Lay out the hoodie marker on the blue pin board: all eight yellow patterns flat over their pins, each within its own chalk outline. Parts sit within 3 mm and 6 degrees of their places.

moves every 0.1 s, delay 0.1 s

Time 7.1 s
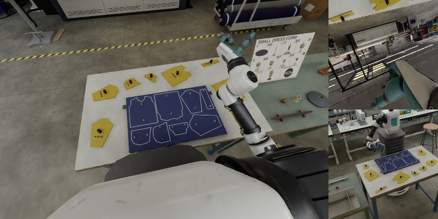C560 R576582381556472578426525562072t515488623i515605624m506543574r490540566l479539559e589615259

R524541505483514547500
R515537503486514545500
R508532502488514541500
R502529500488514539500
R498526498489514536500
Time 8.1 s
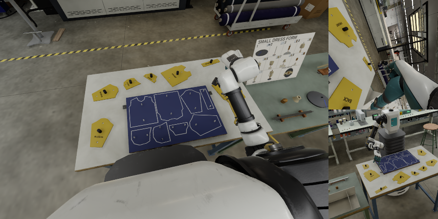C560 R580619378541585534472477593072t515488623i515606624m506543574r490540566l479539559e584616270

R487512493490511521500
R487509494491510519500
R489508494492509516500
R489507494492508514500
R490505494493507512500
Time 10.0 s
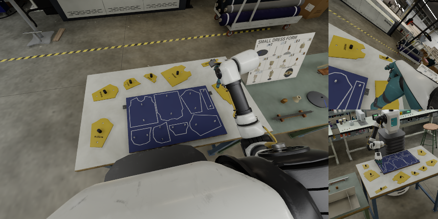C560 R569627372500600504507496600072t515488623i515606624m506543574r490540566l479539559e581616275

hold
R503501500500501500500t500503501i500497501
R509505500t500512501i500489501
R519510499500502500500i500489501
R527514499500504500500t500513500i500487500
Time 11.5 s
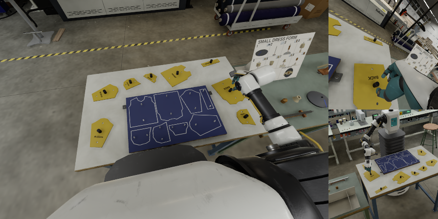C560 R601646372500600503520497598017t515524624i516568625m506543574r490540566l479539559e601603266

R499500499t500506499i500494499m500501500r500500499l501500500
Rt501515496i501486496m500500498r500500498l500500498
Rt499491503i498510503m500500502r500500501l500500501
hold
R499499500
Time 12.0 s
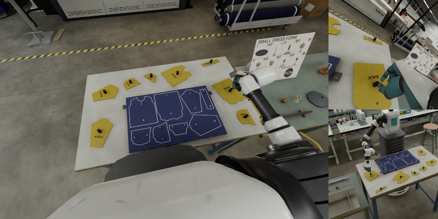C560 R601646372500600503521497598009t515530624i515564625m506543574r490540566l478539559e601604266

R498502501
R498506501t500501500i499500500
R498512500i500499500
R499515500500500499500t500507500i500495500
R499513500i501495500
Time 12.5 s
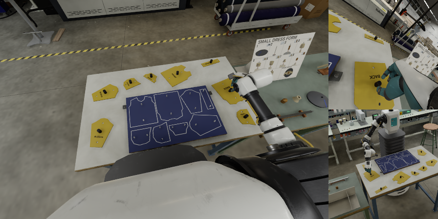C560 R601651373501600503521497598011t515528625i515566626m506543575r490540566l478539559e597607266

R499507500t500505500i501494500
R499502499501500500500t500505500i501494500
Rt500501500i500494500
Rt500505498i500496498m500500499
Rt501509497i501492497m500500497r500500498l501500498
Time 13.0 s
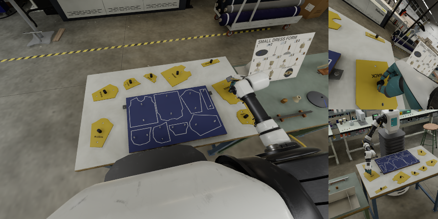C560 R601654373501600504520496598005t515532625i515560626m506543574r490540566l478539559e596608266

Rt501512496i502491496r500500497
Rm500500497l501500497
R499495500t501512497i502490497m500500497r500500497
R499491500m500500497r500500497l501500498
R499485500i501489497m500500497r500500497l500500498
R499480499i501488496m500500497r500500497l500500498
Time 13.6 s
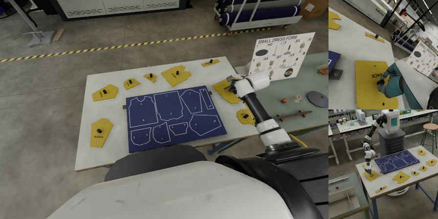C560 R601652373501600504521496598003t515534624i517561626m506544569r490540561l479539555e597607266

R499476499m500500497l500500498
R499475499m500500497r500501497l500501498
R498479500
R499485500m500500497l500501498
R499491500
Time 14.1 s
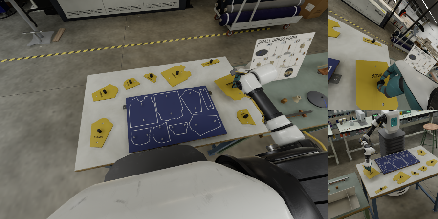C560 R600641373501600504520496598003t515534625i516560626m506544565r490540558l479540552e603601266

Rm500501498r500501499l500501499
hold
hold
Rr499501499 B499500503
B497500511
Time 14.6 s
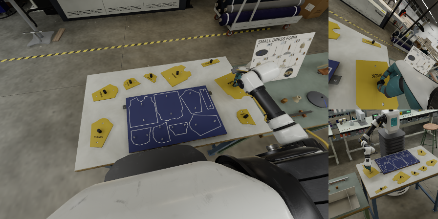C560 R600641373501600504520496598004t515534625i516560625m506545563r490541557l478541551e603601266

B495501524
B492501537
B489501548
B487501558
B486502566
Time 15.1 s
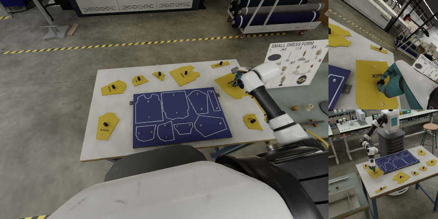C560 R600641372501600504520496598004t515534625i516560625m506545563r490542556l478542551e603601268

B484502572
B483502576
B483501577
R499498499 B483501578
B483501575
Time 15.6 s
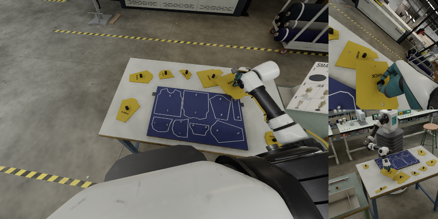C560 R601640373501600504520496598004t515534625i516560625m506545563r490542556l478542551e603601269

B484502570
B486502562
B488501555
B490501544
B493501533
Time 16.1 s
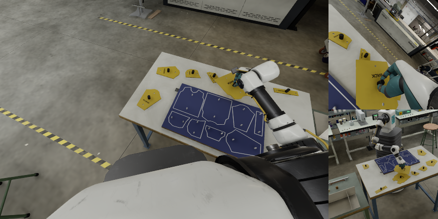C560 R601640373501600504520496598004t515534625i516560625m506545563r490542556l478542551e603601268

B496501520
hold
hold
R498498499 B500500500
R496497494500504500500
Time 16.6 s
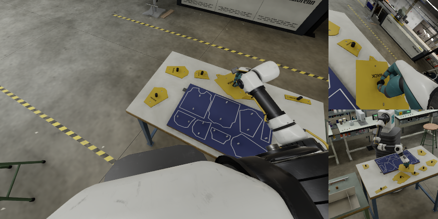C560 R600641373501600504521496598004t515534625i516560625m506545563r490542556l478542551e603601266

R493496487500509500500t501510497i501490497r500501500
R486497476500517500500
R480498466500525500500i501491497
R476498459500529500500t501509497
R476498457501531500500
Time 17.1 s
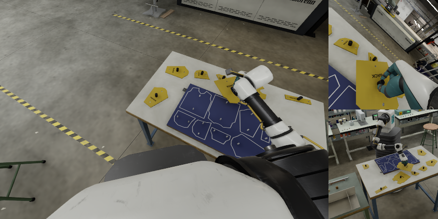C560 R594640361502600504548496588004t515534625i515560626m506545563r490543556l478542551e599607259

R476499457500532500500
R476499459500531500500
R477499462500529500500
R480501468499524500500
R487506480499515500500
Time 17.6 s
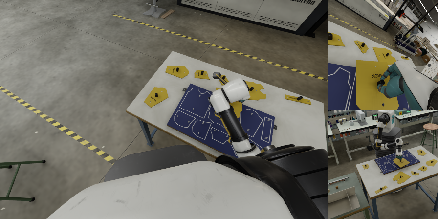C560 R583640340504600504587495550004t515533624i516560625m506545563r490543556l478542551e572626253

R493510490499507500500
R498510497499503500500
R499506500
R498503500
R498501500
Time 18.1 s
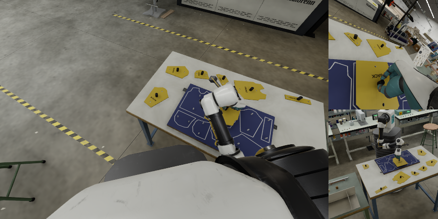C560 R581644336504600503592495540004t515533624i516560625m506545563r490543556l478542551e567628251

hold
hold
hold
R499500499
R499502499501499500500
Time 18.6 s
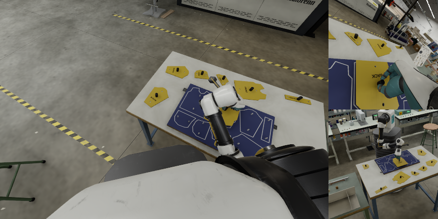C560 R581645336504600503591495540004t515533624i516560625m506545563r490543556l478542551e567628250

R499503500
R499503500
R499504500
R499504500
R499504500500500499500
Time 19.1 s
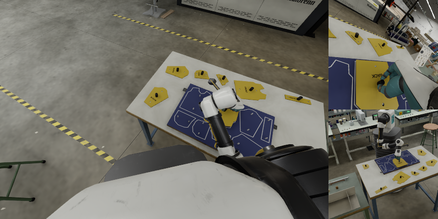C560 R581648336504600504591495541004t515533624i516560625m506545563r490543556l478542551e567628249

R499503500
R499503500
R499503500
R499502500
hold
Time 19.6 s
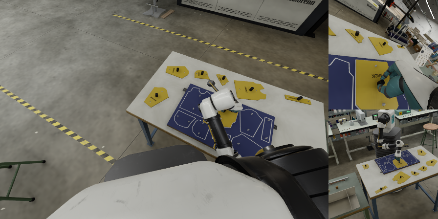C560 R581650336505600504591494541004t515534624i516560625m506545563r490543556l478542551e566628248

hold
Rt501504499i501495499
R499499500t500499500i500499500
R499498500t500498500i500502500
R498497500t500496500i500504500
R498496500t500493500i500507500m500500502r500499502l500499501
R499495500i499506500m500497504r500499504l500499503
R499492500m500500505
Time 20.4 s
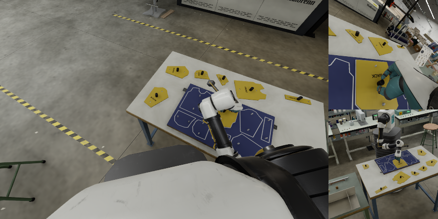C560 R581649336505600504591494541014t515526624i515567626m506544565r490542558l478541552e566628248

R500489502500499500500t500499500m500498505r500499506l501498506
R502486513500491500500m500500507r500499505l501500503
R505486527500482500500r500499505l500500503
R508491536499477500500m500501504r500500502l500500502
R509496541499473500500r500500502l501499502
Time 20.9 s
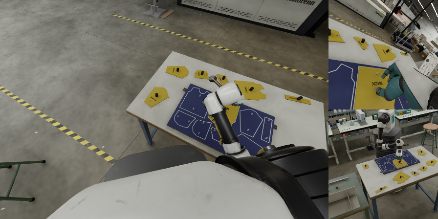C560 R583644346504600504580495560016t515525624i515569626m507543573r490540565l478540558e576624254

R509498542500472500500l501500501
R509498543500472501500l501500501
R508499542500472501500l500500501
R508499542500472500500
R509499542501472500500
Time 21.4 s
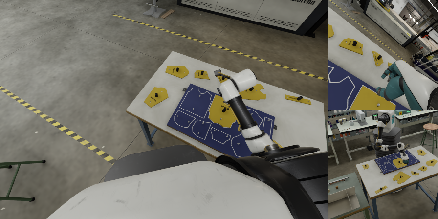C560 R588644368501600503540497592016t515525624i515569626m507543574r490540566l479539560e589614266

R510498543501472500500
R510498542501472500500
R509498542501472500500
R509499541501473500500
R507500538501475500500
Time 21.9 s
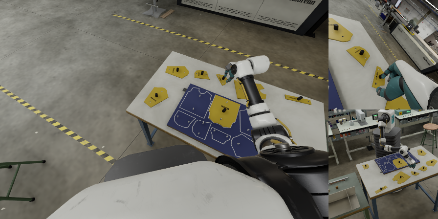C560 R594644390499600503490497599016t515525624i515569626m507543574r490540566l479539560e587606286

R504504526501482500500
R501509513500490500500
R499508503500496499500
R499503499
hold
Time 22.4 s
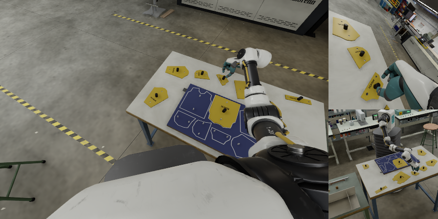C560 R596648398499600503472497596016t515525624i515569626m507543574r490540566l479539560e582601297

hold
hold
R500500499
R502503497t500501500i500498500
R501509497t500505499i501493499r500500499l500500499
R500513497t500505500i501494500l501500500
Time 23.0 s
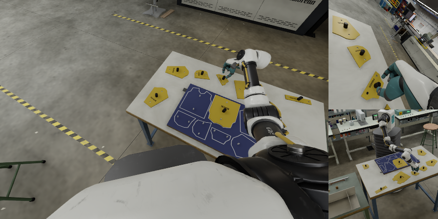C560 R596649398499600503472497596015t515526624i515568626m507543574r490540566l479539560e582602297

R499511499i500494500
R499506499t500503500i500496500
Rt500504500i500494500
Rt500504500i501495500
Rt500501499i500498499
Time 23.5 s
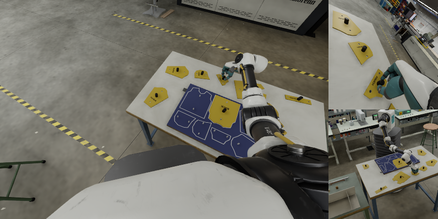C560 R596654397499600503472497596006t515531624i515560626m507543574r490540566l479539559e580602297

Rt500505498i501494497m500500499r500500499l500500499
Rt501510497i502490496m500500497r500500497l500500497
Rt501511497i502490497
R499495499m500500497r500500497l501500497
R499491499i501490497m500500497r500500497l501501498
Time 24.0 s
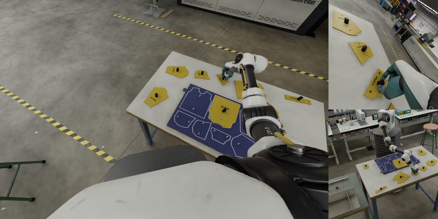C560 R596654397499600503472497596004t515532624i516559625m507544571r490540563l479539557e580602297

R500485498m500500497l501501498
R499480498m500500497r500500497l500500498
R499476499
R499476499m500500497r500501497l500500498
R499480499
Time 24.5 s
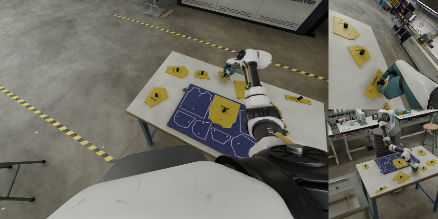C560 R596646398499600503472497596004t515532624i516559625m507544567r490540559l479540554e583601297

R499485498m500500497r500501498l500501498
R499491499
Rm500501498r499501499l500501499
hold
R499498498
